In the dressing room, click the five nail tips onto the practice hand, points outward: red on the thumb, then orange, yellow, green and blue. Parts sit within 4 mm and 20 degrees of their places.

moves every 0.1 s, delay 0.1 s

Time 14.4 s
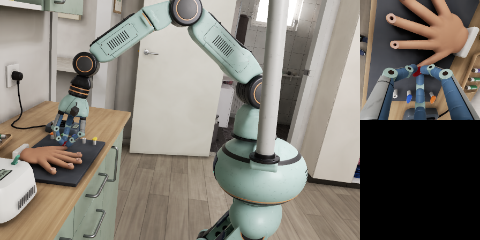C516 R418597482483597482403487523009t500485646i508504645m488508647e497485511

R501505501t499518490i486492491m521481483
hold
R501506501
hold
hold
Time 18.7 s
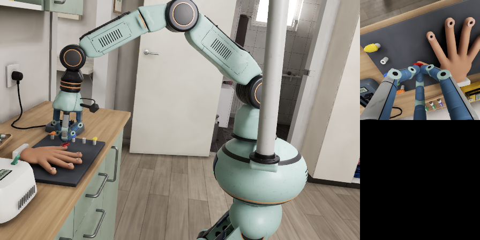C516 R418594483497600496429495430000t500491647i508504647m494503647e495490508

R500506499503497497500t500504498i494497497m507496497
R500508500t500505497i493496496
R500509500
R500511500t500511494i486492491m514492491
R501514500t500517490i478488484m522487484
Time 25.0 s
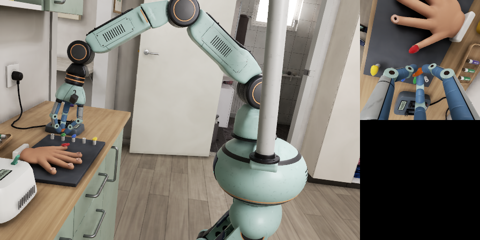C516 R415590491485598484402488518012t500486647i511506646m487508646e496486516

R535504468498527501500
R532504472498527501500i494497497m506494496
R527504476499526500500
R519503483499522500500
R512502489499518500500
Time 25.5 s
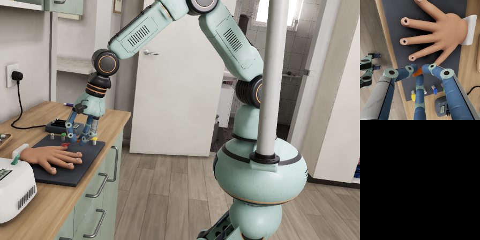C516 R432592477477597492423487562012t500486647i511507646m487507646e507475508

R505500495499510500500t500505498i496497498m505496497
R501500499t500504498i497497499m504496498
R500500501500501500500t500505498
Ri497497498
Rm505496497
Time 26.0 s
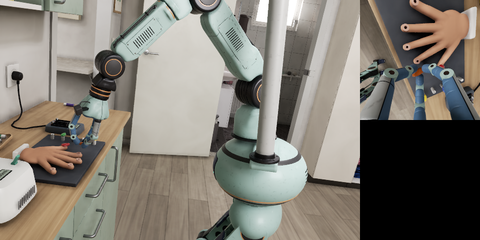C516 R434592475476597494432487572013t500486647i512507647m486507646e509474506

hold
hold
R498502496i496497498m505496497
R497505492t500506497m506496497
R497507492
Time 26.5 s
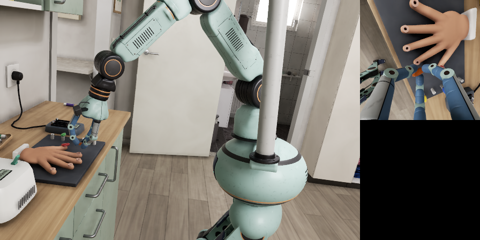C516 R434593474476597494431487572013t500486647i512506647m487507646e508475505

R498508494501500500500
R499508496i495497497m505495497
R499506498
R499504499
R500503500
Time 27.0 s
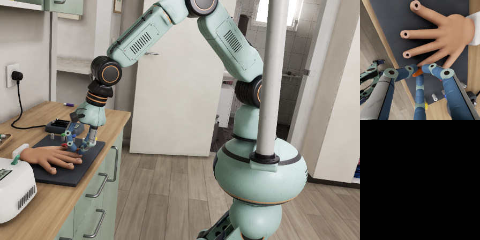C516 R433597472476597495431487572012t500486647i512507646m487507646e506477503

R500502500
R500503500
hold
Rt500507497i494496497m507494496
Ri493495497m508494496
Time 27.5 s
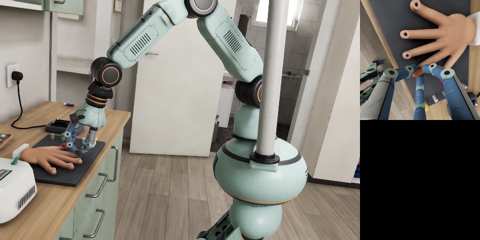C516 R433597472475597495432487572012t500486646i512507646m487507646e506478503

hold
Rt500509496i491494495m510492494
R500502500t500515492i484490490m517488489
R500503500t500518490i480488487m521486486
R500504500i480488487m521486486
Rm521486485
